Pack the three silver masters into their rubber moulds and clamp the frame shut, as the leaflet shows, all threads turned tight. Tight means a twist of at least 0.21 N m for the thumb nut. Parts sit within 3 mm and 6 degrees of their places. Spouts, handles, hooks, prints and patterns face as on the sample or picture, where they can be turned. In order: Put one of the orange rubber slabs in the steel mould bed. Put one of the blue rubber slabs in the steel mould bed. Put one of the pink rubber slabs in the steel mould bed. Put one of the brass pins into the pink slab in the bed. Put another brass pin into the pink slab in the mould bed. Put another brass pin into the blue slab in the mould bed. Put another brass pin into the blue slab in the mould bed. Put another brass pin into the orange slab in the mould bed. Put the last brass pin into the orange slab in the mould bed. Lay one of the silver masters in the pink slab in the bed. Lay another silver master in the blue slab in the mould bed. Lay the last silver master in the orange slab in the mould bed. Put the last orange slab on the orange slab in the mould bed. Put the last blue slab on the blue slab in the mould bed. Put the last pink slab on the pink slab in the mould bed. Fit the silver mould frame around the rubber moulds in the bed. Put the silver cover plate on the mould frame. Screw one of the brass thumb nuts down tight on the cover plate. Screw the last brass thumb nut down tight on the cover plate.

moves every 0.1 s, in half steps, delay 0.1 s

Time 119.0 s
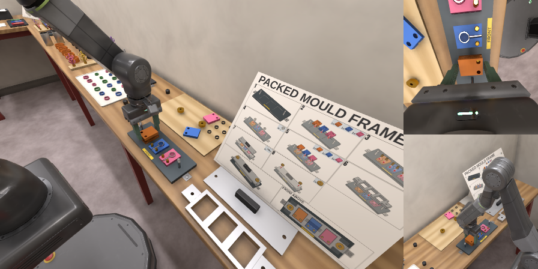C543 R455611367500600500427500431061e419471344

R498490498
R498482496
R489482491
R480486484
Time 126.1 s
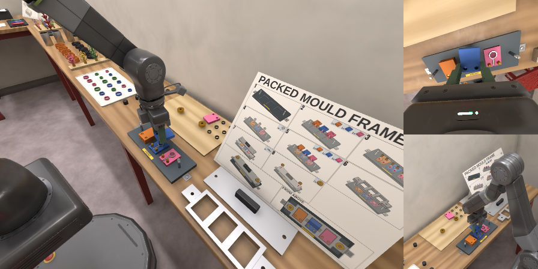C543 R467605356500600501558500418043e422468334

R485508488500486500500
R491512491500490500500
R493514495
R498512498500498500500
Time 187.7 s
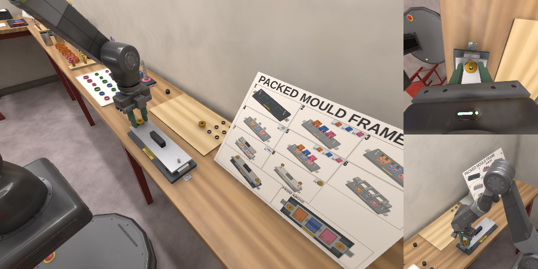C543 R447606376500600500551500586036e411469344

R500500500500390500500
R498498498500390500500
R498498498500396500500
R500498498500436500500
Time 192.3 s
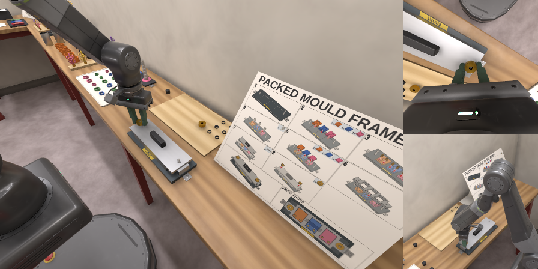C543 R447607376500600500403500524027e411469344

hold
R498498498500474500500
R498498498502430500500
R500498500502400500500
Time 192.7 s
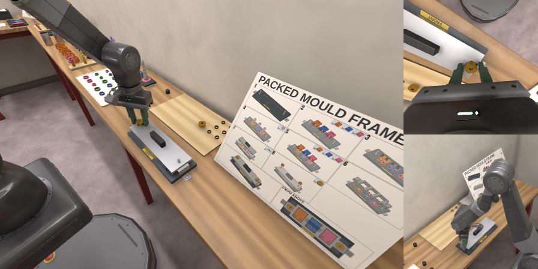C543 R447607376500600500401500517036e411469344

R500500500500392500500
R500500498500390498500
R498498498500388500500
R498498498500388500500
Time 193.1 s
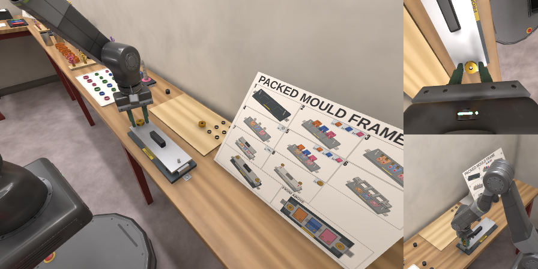C543 R447607376500600500418500442036e411469344

R500500500500390500500
R500500498500390500500
R500498498500388500500
R500498498500388500500
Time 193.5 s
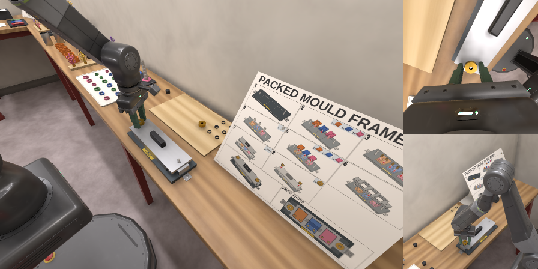C543 R446607376500600500489500401036e411469344

R500498500500390500500
R500500500500390500500
R498500498500390500500
R498500498500390500500
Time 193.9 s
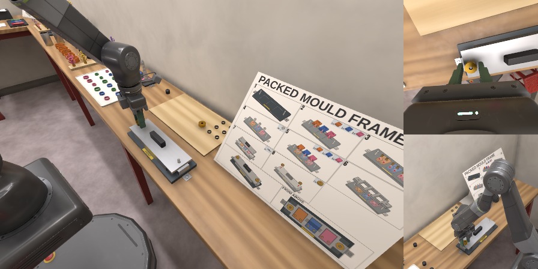C543 R447607376500600500566500425036e411469344

R500498498500388500500
R500498498500388500500
R500498498500390500500
R498500498500390500500
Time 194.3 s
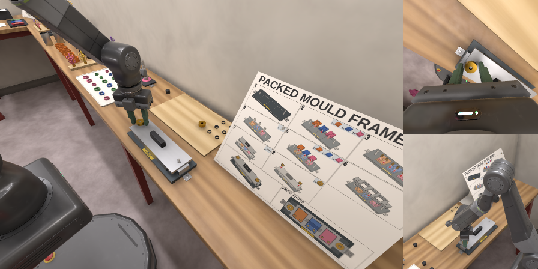C543 R447607376500600500600500500036e411469344

R500500500502390500500
R500500500502388500500
R500498498500388498500
R498498498500390498500
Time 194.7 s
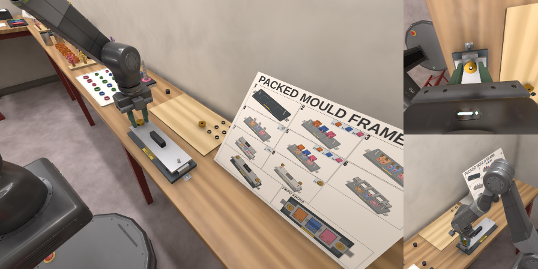C543 R447607376500600500567500574036e411469344

R498498498500390500500
R500500498500390500500
R500500498500390500500
R500498498500414500500
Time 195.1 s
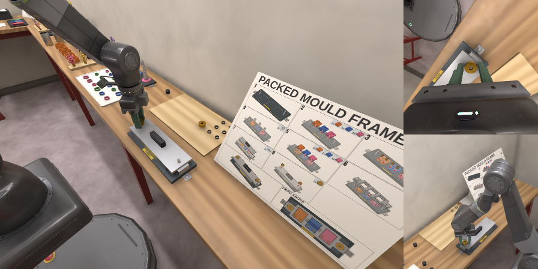C543 R446607376500600500491500600036e411469344

R500498500500458500500
hold
hold
R498500498500500500464
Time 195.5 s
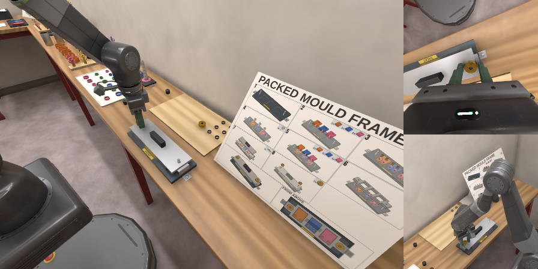C543 R446607376500600500453500588036e411469345

hold
hold
R500498498
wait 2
R500498498502526500500
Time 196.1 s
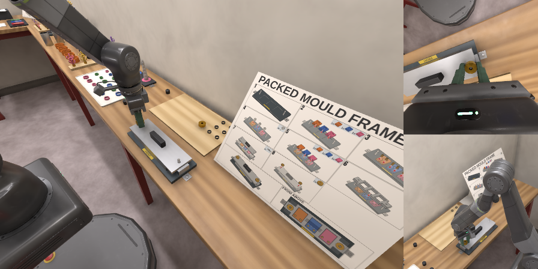C543 R446607376500600500453500588027e411469345

R500498498502570500500
R500498498500600500500
R500498498500610500500
R500498498500610500500
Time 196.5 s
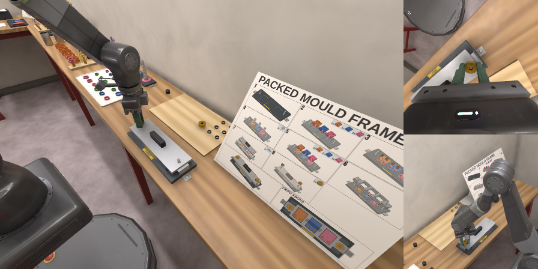C543 R446607376500600500496500600027e411469345

R500498498500610500500
R500498498500612500500
R500498498500612500500
R500498498500610500500
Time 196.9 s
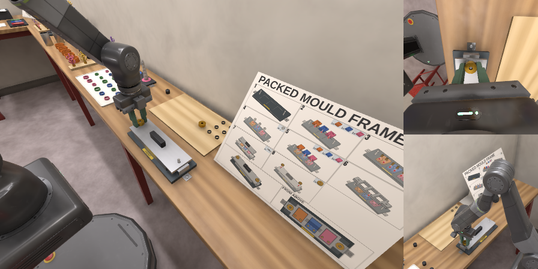C543 R446607376500600500571500570027e411469345

R500498498500610500500
R500498498500612500500
R500498498500612500500
R500498498500610500500
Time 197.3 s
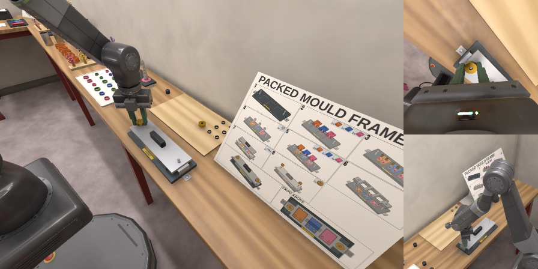C543 R447607376500600500600500494027e411469345

R500498498500610500500
R498498498500612500500
R498498498500612500500
R498498498500610500500
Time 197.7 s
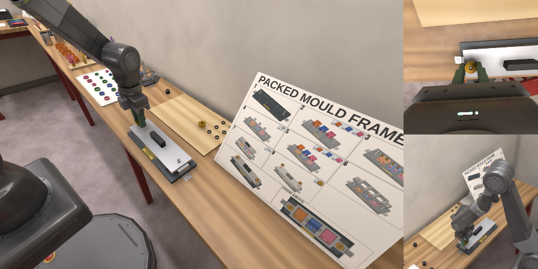C543 R447607376500600500562500422027e411469345

R498498498500610500500
R498498498500612500500
R498498498500612500500
R498498498500610500500
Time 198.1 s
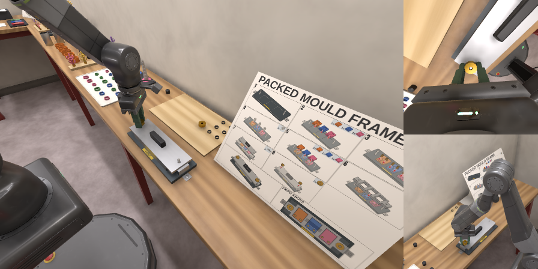C543 R447607376500600500483500401027e411469345

R498498498500610500500
R498498498500612500500
R498498498500612500500
R498498498500610500500
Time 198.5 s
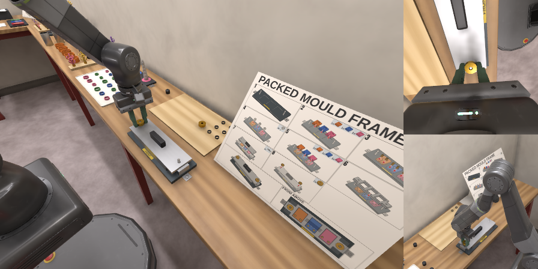C543 R447607376500600500416500446027e411469345

R498498500500610500500
R498498500500586500500
R500498500500542500500
hold
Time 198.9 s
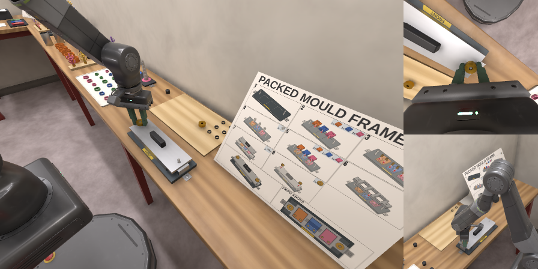C543 R447607376500600500402500519027e411469345

hold
R500498500500500500510
R500498500500500500509
hold
hold
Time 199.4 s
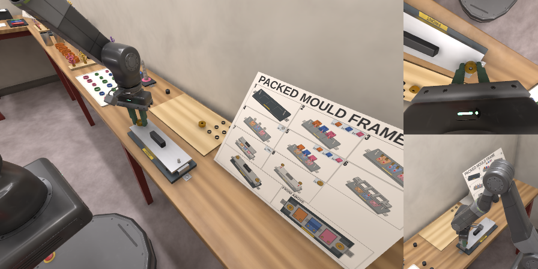C543 R447607376500600500403500524029e411469345

hold
hold
R498500498500492500500
R498500498500454500500
R500498498500412500500
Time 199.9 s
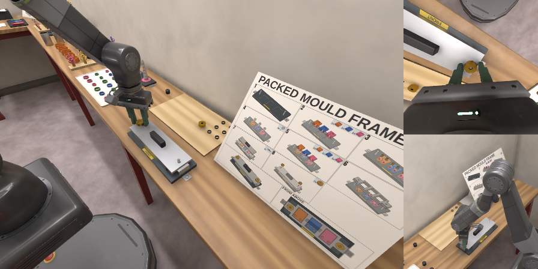C543 R446607376500600500402500518036e411469345

R500498498500392500500
R500498498502390500500
R498500498502390500500
R498500498500388500500
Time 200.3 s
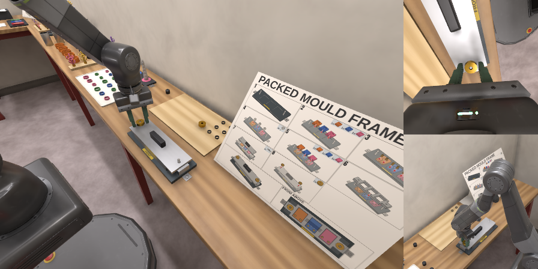C543 R447607376500600500419500442036e411469345

R500500498500388500500
R500498498500390500500
R500498498500390500500
R500498500500388500500
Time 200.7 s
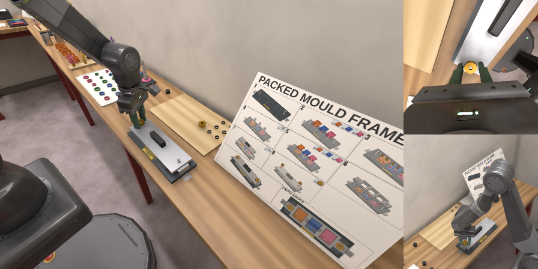C543 R446607376500600500489500401036e411469345

R500500500500390500500
R498500498500390498500
R498498498500388498500
R500498498500388500500
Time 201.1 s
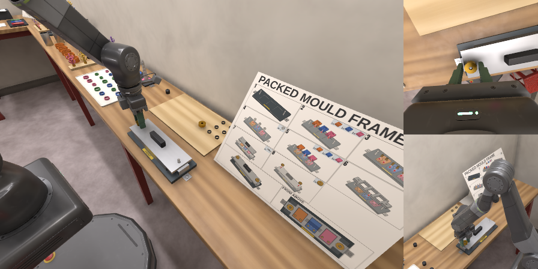C543 R446607376500600500566500425036e411469345

R500500498500390500500
R500500498500390500500
R498498498500390500500
R500498500500390500500
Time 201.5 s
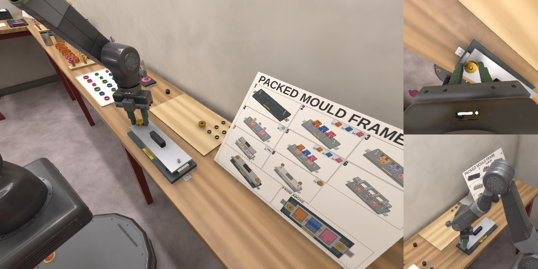C543 R447607376500600500600500499036e411469345

R500498500500388500500
R500500498500388500500
R500500498500390500500
R498500498500390500500
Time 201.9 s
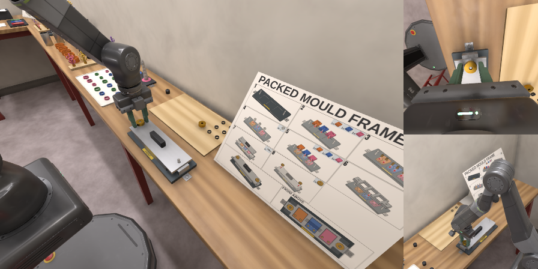C543 R447607376500600500567500574036e411469345

R498498498500390500500
R500498498500388500500
R500498498502388500500
R500500498502398500500
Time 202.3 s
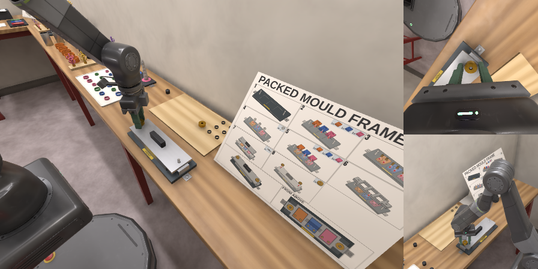C543 R447607376500600500490500599036e411469345

R500500498500436498500
hold
R498498500500496500500
R498498500500500500464
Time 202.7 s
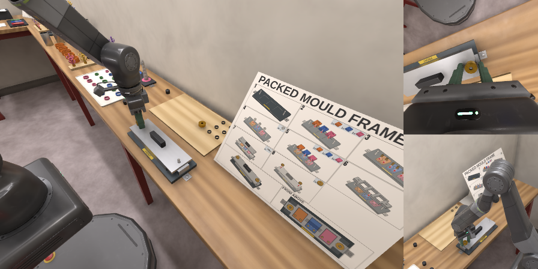C543 R447607376500600500453500588036e411469345

hold
hold
hold
hold
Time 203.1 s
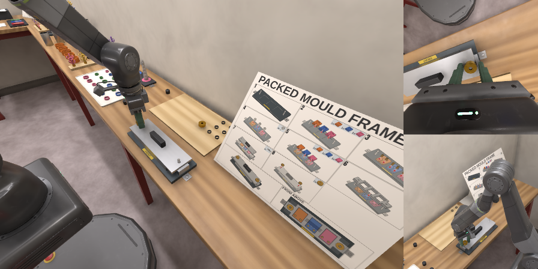C543 R446607376500600500453500588033e411469345

hold
R500498498502506500500
R500498498502542500500
R500500498500582500500
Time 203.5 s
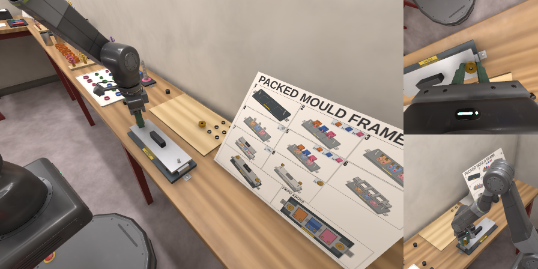C543 R446607376500600500458500591027e411469345

R500500498500600502500
R500500498500602500500
R500500498500604500500
R500500498500604500500
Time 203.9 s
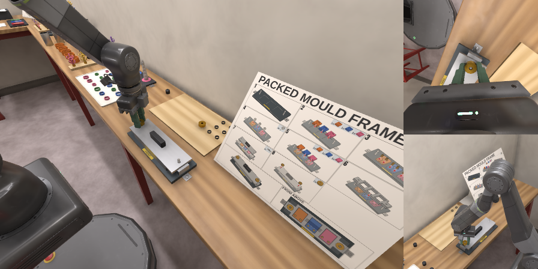C543 R446607376500600500530500595027e411469345

R500500498500602500500
R500500498500602500500
R500500498500604500500
R500500498500604500500
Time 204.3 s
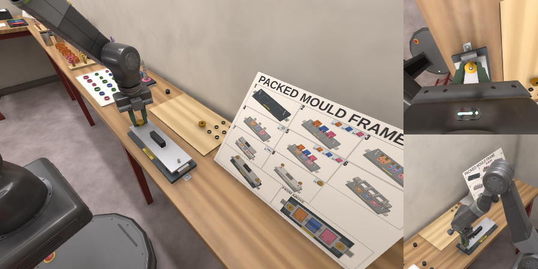C543 R446607376500600500589500546027e411469345

R500500498500602500500
R500500498500602500500
R500500498500602500500
R500500498500602500500
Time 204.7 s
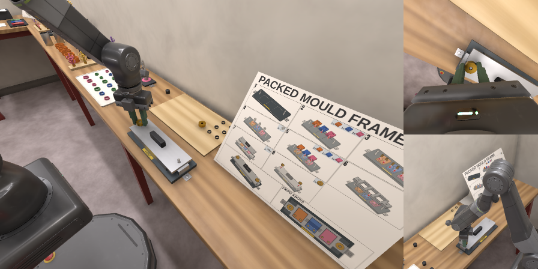C543 R447607376500600500596500471027e411469345

R498500498500604500500
R498500498500604500500
R498500498500602500500
R498500498500602500500
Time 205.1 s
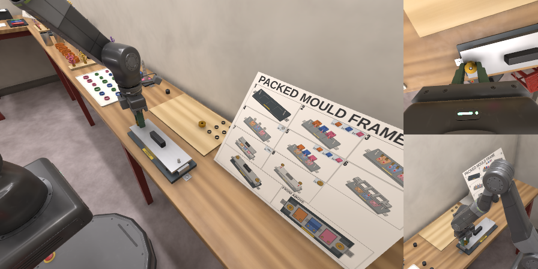C543 R447607376500600500548500412027e411469345

R498500498500604500500
R498500498500604500500
R498500498500602500500
R498500498500602500500
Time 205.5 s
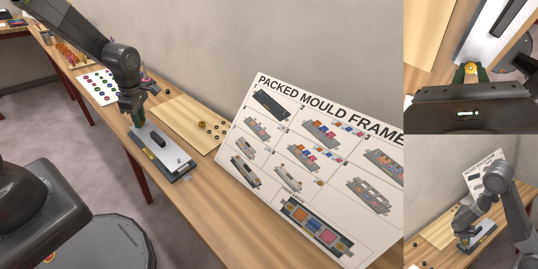C543 R447607376500600500472500404027e411469345

R498500498500602500500
R498500498500596500500
R498500498500562500500
hold
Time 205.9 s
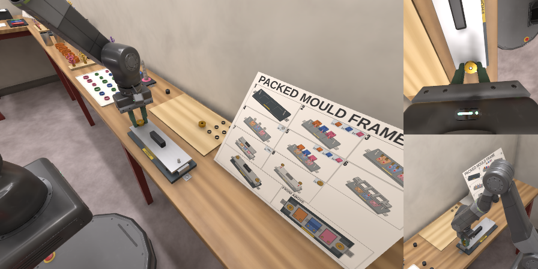C543 R446607376500600500417500444029e411469345

R500498498500506500500
hold
R500498498500502500510
R498498498500502500508
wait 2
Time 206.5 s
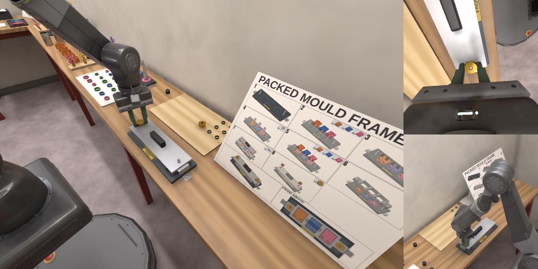C543 R447607376500600500415500448029e411469345

hold
hold
hold
hold
R500484500
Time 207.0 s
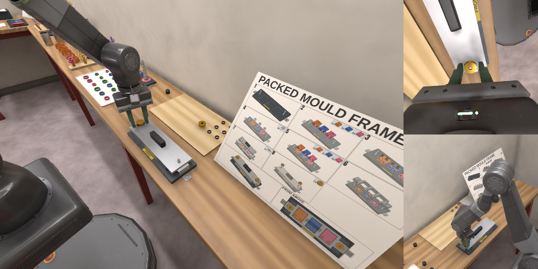C543 R446607376500600500414500448037e411469345

R504470500500496500503
R526468501500478500500
R553474506500460500500
R572484510500448500500
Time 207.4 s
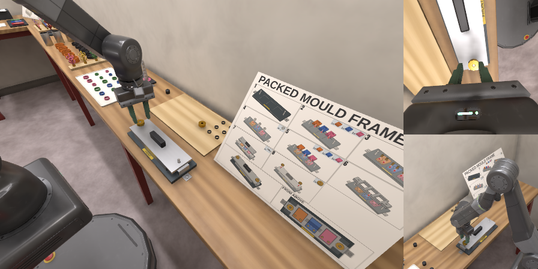C543 R450602377500600500421500439037e410467341

R578492513500440500500
R580498513500438500500
R580498511500438500500
R578498511500436498500
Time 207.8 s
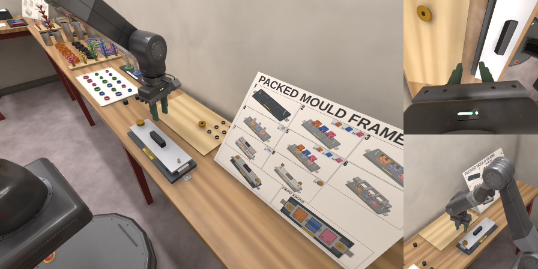C543 R468600380499600500455500411040e419470343

R578498511502436498500
R578500511500438500500
R578502511500440500500
R572506512500442498500
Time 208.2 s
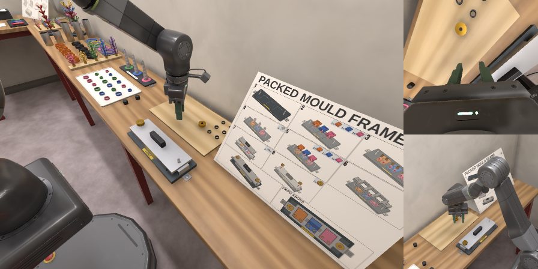C543 R485600383499600500500500400040e429476346

R563506509500448498500
R553508508500458500500
R543512505502466500500
R528512503502476498500
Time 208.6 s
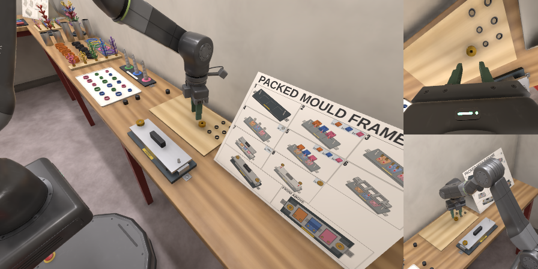C543 R499602385499600500536500407040e438482349

R518512502500484498500
R510512503500490500500
R506516501500494500500
R502510500
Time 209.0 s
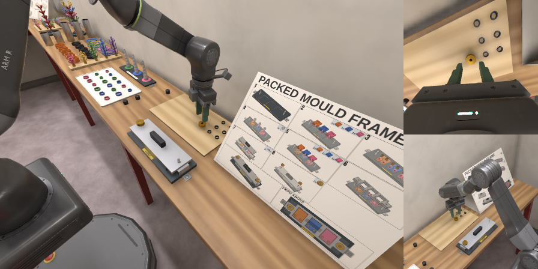C543 R503606385500600500547500411040e442486351

R500504500
hold
hold
R498498498
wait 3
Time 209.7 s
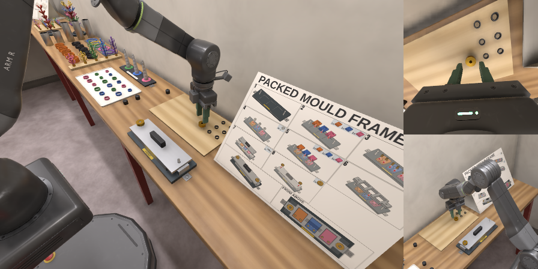C543 R503607385500600500547500412040e442487351

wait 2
R498516500
R500534500
R500540500
R498530498
R498516498
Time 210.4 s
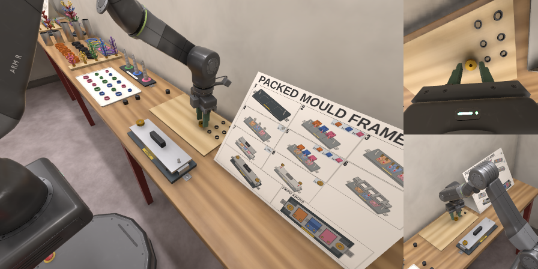C543 R503613386500600500547500412040e445490353

R498504498
hold
R498498500500500500460
hold
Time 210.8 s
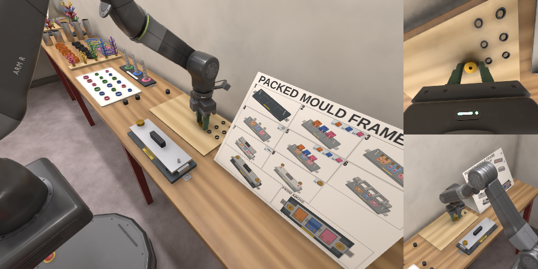C543 R503615385500600500547500412040e445491354

hold
hold
hold
hold
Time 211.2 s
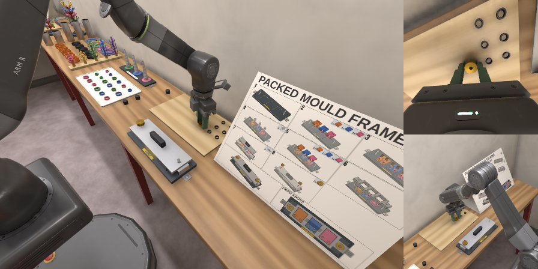C543 R503615386500600500547500412027e445491354

hold
hold
R500492498
R498482496500498500500
R495458491500492500500
